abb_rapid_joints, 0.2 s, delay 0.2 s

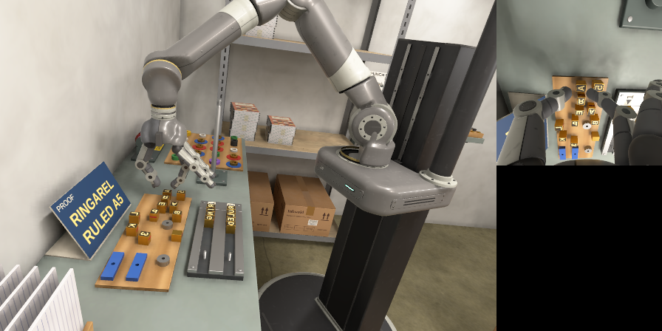R joints 41 38 36 99 -43 64 -172, 592 -135 64, -4 2 -100, -94 35 5, 26, tips 0 -26 175, 30 122 160, 0 23 178, -30 124 157. Torso joints 684. Base. Camera 726 636 463, -40 -83 -39, -91 38 13
MoveAbsJ [41.2,37.8,35.7,99.2,-42.7,63.6,-171.8], vmax, fine, tool0;
g_MoveTo 25.7;
Set_thumb [0.0,-25.6,175.4];
Set_index [30.3,121.8,159.6];
Set_middle [0.0,23.4,178.3];
Set_ring [-30.3,124.3,157.2];
Set_torso [683.6];
Set_base [0.0,0.0,0.0];

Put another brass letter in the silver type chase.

MoveAbsJ [41.2,37.8,35.7,99.8,-42.6,62.3,-171.1], vmax, fine, tool0;
g_MoveTo 25.2;
Set_thumb [0.0,-25.1,175.4];
Set_index [30.3,126.0,155.4];
Set_middle [0.0,23.1,177.8];
Set_ring [-30.3,123.6,157.6];
Set_base [0.2,0.0,0.0];
